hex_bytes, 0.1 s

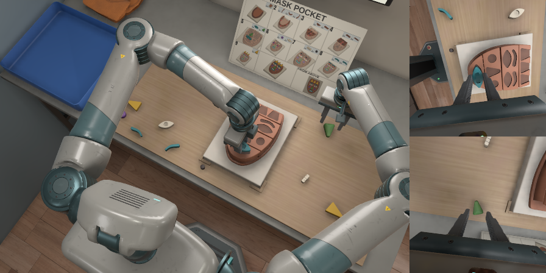R 338 1199 552, 0 100 0, -87 0 49, 50. L 28 1132 456, 0 100 0, 51 0 86, 31. Base. Camera 1264, -7 92 39, 100 8 0

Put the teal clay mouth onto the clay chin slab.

8038058018008008009C280B801807800800800CDB800800800
